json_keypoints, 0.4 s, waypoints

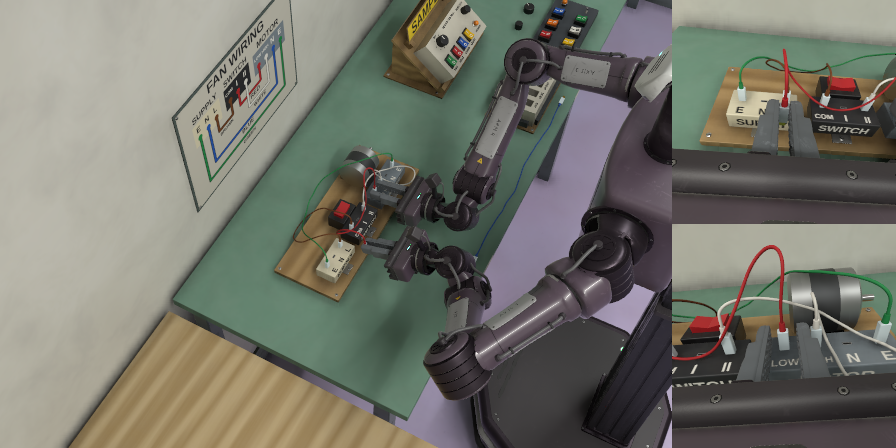R 593 33 59, 99 0 -16, 0 -100 0, 22. L 529 204 103, 93 0 -36, 0 -100 0, 8. Base. Camera 87 1097 1667, 28 -48 -83, -88 -48 -2
{"right": {"points": [474.6, 33.1, 78.1, 593.1, 53.9, 58.8, 592.9, 11.5, 58.7]}, "left": {"points": [416.8, 204.3, 145.7, 528.9, 190.2, 103.1, 528.9, 218.6, 103.1]}, "base": [0.0, 0.0, 0.000]}

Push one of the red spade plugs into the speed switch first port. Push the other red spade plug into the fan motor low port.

{"right": {"points": [434.4, 27.4, 109.0, 550.9, 52.9, 84.0, 552.4, 10.5, 83.8]}, "left": {"points": [416.8, 203.7, 145.7, 529.0, 193.5, 103.1, 529.0, 214.0, 103.2]}, "base": [0.1, 0.1, 0.000]}
